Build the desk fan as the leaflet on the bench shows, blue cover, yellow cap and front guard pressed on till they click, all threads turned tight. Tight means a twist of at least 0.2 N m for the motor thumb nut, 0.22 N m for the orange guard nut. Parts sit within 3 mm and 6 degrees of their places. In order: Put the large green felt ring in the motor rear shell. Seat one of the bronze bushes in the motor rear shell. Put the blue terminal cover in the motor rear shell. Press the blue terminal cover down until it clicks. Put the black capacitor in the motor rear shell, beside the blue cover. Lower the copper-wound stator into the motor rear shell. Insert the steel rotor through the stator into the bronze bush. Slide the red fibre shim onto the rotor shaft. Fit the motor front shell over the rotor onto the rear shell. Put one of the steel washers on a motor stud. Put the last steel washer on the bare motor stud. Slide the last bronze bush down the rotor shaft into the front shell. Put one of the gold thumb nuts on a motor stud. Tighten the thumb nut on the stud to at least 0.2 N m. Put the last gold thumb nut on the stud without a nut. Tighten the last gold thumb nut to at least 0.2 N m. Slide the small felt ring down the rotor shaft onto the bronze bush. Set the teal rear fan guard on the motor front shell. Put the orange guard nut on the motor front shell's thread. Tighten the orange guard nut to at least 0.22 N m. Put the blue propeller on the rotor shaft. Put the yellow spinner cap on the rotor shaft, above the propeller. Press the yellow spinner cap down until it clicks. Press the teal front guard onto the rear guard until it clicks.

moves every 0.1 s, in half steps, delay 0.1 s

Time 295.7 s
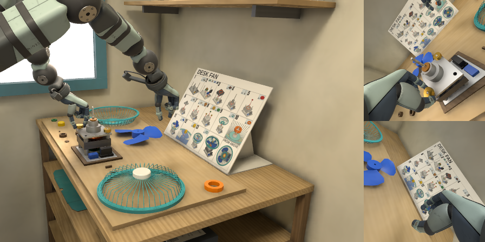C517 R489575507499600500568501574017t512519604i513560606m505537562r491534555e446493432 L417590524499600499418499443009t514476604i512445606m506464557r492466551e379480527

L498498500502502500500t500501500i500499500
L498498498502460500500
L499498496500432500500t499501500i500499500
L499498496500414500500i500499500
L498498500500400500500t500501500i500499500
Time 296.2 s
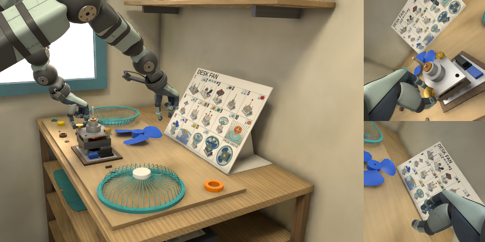C517 R489575507499600500568501574017t512519604i513560606m505537562r491534555e446493432 L417590524499600499433499426012t514478605i512443606m506464559r492466552e381481524

L498500500500390500500t500501500
L498500498500386500500e537536472
L496500499500388500500m500500501r500500501
L496500499500388502500m500500502r500500502
L496498499500412502500t499496500i500506500m499500504r500500503
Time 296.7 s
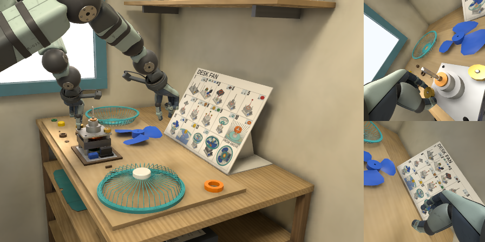C517 R489575507499600500568501574017t512519604i513560606m505537562r491534555e446493432 L417590524500600499526499404013t513479605i512442606m506464559r492466552e390487512

L496498499500456500500t499495500i500507500
L496498501500512500500t499495500i500504499
L496500501500568500500t500498499i501506498
L496500501500602500500t501493498i502510497m500500499
L496500501500612500500t501488496i502514496m500500497r500500497e471464508
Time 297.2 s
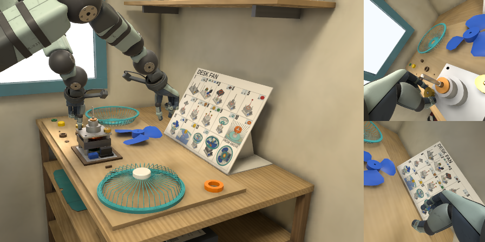C517 R489575507499600500568501574017t512519604i513560606m505537562r491534555e446493432 L417590524499600499524499403010t513477605i512445606m505464563r492466555e391489512

L498500500500612498500t500486496i502515496
L498498500500612498500m500500497
L498498500500608500500t499488497m500500497r500500498
L498498500500596500500r500500498
L498498500500584498500t500490498i502512497e450504616
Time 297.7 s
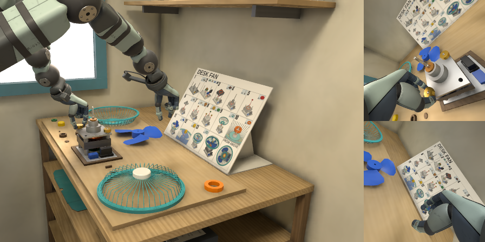C517 R489575507499600500568501574017t512519604i513560606m505537562r491534555e446493432 L417590524499600500431499427009t514476604i512445606m505463558r492466551e383481519

L498498500500556498500t500496499i501505499m500500501r500500501
L498500500500520500500t501500500i500500499
L498500498500476502500t500501500i500499500
L499498496500440502500
L499498496500420500500t499501500i500499500
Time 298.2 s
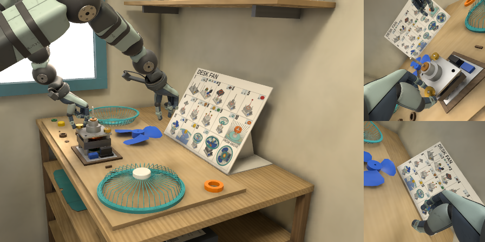C517 R489575508499600500568501574017t512519604i513560606m505537562r491534555e446493432 L417590524499600500419499441012t514478605i513444606m505463559r492466552e377481532

L500498498502404500500t500503500i500498500
L498500500502392500500
L496500499500388500500
L496500499500388500500t499500500m500500502r500500501e534538487
L498498498500388500500t499499499i500500499r500500502
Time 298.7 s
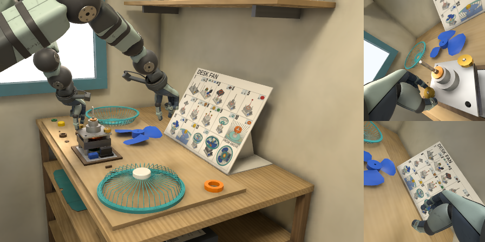C517 R489575507499600500568501574017t512519604i513560606m505537562r491534555e446493432 L417590524499600499498499400015t514481605i513442606m505463559r492466552e387484512

L498500498500398500500t499496499i500506499m500500503r500500503
L496500499500438500500t499495500i500507500
L494500501500488500500i500501500
L496498501500548500500t500497500r500500501
L496498501500592500500t500497499i501507498
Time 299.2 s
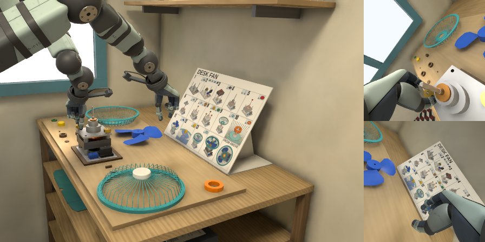C517 R490575507499600500567501574017t512519604i513560606m505537562r491534555e446493432 L417590524500600499548499412011t513477605i513444606m505463562r492466555e393491513

L496498501500610500500t500493498i501513497m500500498r500500498
L496498501500612500500t500489497i502516496m500500497
L498500500500612500500t499488497e471472536
L498500500500610498500m500500497r500500498
L496498499500602498500r500500498
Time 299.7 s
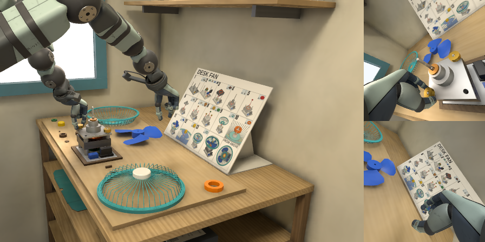C517 R489575507499600500567501574017t512519604i513560606m505537562r491534555e446493432 L418590524499600500453499412010t514477605i513446606m505463559r492466553e385482514

L496498499500592500500i502513496m500500497r500500498
L498498500500568500500
L496498501500534498500m500500497r500500498
hold
hold
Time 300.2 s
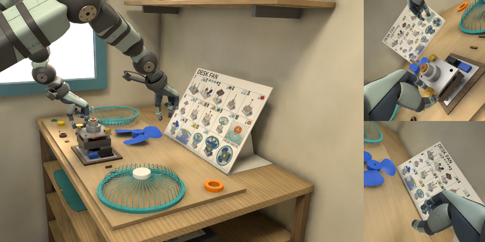C517 R489575508499600500568501574017t512519604i513560606m505537562r491534555e446493432 L417590524500600500412500453010t514477605i513446606m505463555r492466550e376481533

Lt499491497i502510497m500500499r500500499
L496500501498494502500t500497499i501503499m500499500e504506507
L496500501498466502500t500501500i500499500m500500501r500500501e525508474
L498500498500432500500r500500501e548510433
L499498496502410500500t500501500
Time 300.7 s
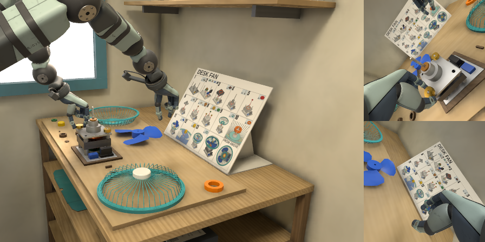C517 R489575508499600500567501574017t512519604i513560606m505537562r491534555e446493432 L417591524499600499420498439012t514478605i513444606m505463555r492466550e378481532

L499498496502398500500t500501500i500499500
L498498498500390500500t500503500i500498500
L496500499500388500500
L496500501500388500500t500501500e535540489
L496500501500388500500m500500503r500500502
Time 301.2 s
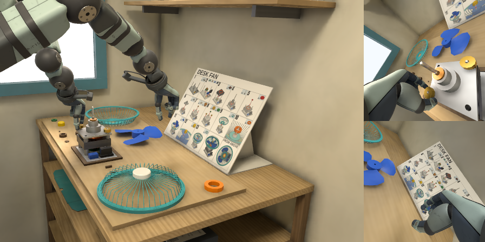C517 R489575507499600500568501574017t512519604i513560606m505537562r491534555e446493432 L417590524499600499504499400015t514480605i513442606m505463555r492466550e388486514

L498500498500408500500t499496500i500506499m500500507r500500505e524534499
L498498498500452502500t499494500i500507500
L496498499500506500500i500505500
L496498499500564500500t499500500i500503499
L496498501500600500500t500495499i501508498
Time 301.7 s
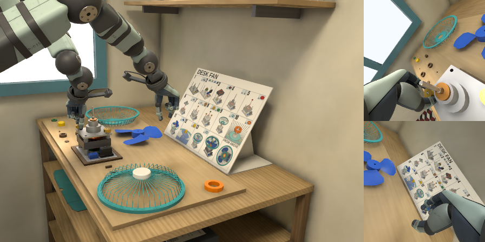C517 R490575507499600500568501574017t512519604i513560606m505537562r491534555e446493432 L418590524500600499544499410011t513477605i512444606m505463562r492466555e393491514

L496498501500612500500t500490497i502512496m500500498r500500498
L496500501500612498500t500487496i502515495m500500497
L498500500500612498500r500500498
L498498500498608500500i502513496m500500497r500500498
L498498500500596500500r500500498e460492594
